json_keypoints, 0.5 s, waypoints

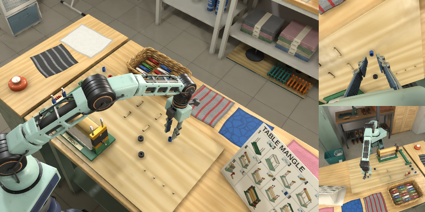R 476 -420 86, -15 8 -99, -50 -86 1, 35. Base. Camera -270 -619 1253, 58 20 -79, 37 -93 3
{"arm": {"points": [493.5, -430.0, 204.2, 489.4, -396.9, 85.7, 462.0, -444.1, 86.1]}, "base": [0.0, 0.0, 0.000]}

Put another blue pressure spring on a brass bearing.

{"arm": {"points": [493.4, -430.8, 160.7, 488.1, -398.1, 42.2, 460.8, -445.3, 42.9]}, "base": [0.1, 0.0, 0.000]}
